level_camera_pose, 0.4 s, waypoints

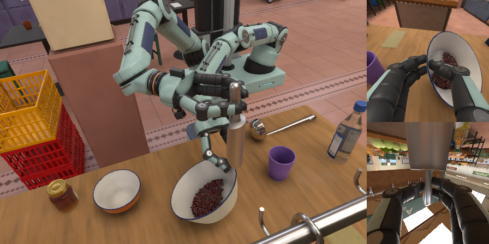R 82 289 399, 85 -1 -53, 53 1 85, 9, tips 0 -17 176, 15 14 177, -15 16 177. L 86 566 468, 28 47 -84, -91 -14 -38, 0, tips 0 10 175, 15 -9 177, -15 -9 177. Camera 683, -5 64 77, 100 9 0
R520572350585499447553501585009t500500500i500500500m500500500 L522641367528547416409486462000t500500500i500500500m500500500

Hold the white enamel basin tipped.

R521572350585499447553501585000t500526488i500477489m500479491 L518638371534536413407497463000t500474485i500520489m500521490
